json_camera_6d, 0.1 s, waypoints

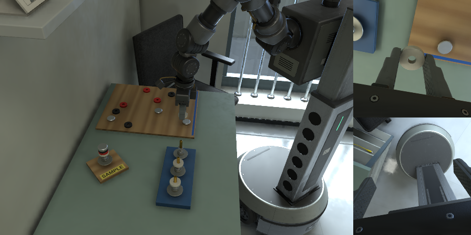R 406 -461 1424, -2 77 64, 85 -32 43, 110. L 23 -17 1139, -3 77 64, 12 -63 76, 33. Base. Camera 1616, 2 -77 -64
{"right": {"position": [0.406, -0.461, 1.424], "rotation": [-0.534, -0.548, 0.644, 0.845, -0.324, 0.425], "gripper": 0.110}, "left": {"position": [0.023, -0.017, 1.139], "rotation": [-0.992, -0.097, 0.076, 0.120, -0.634, 0.764], "gripper": 0.033}, "base": [0.000, 0.000, 0.000]}

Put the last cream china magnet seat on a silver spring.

{"right": {"position": [0.407, -0.461, 1.424], "rotation": [-0.534, -0.549, 0.643, 0.845, -0.324, 0.425], "gripper": 0.110}, "left": {"position": [0.019, 0.017, 1.067], "rotation": [-0.992, -0.099, 0.077, 0.123, -0.631, 0.766], "gripper": 0.027}, "base": [0.000, 0.000, 0.000]}
